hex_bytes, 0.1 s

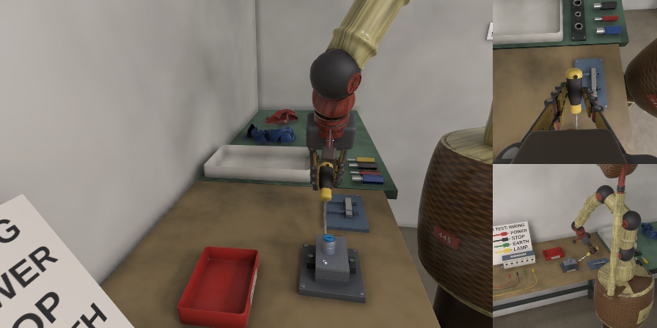R 174 300 659, 10 89 44, 98 0 -22, 32. Camera 412, -2 36 93, 100 4 0

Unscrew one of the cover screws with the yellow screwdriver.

7E28087FA800800800FFF
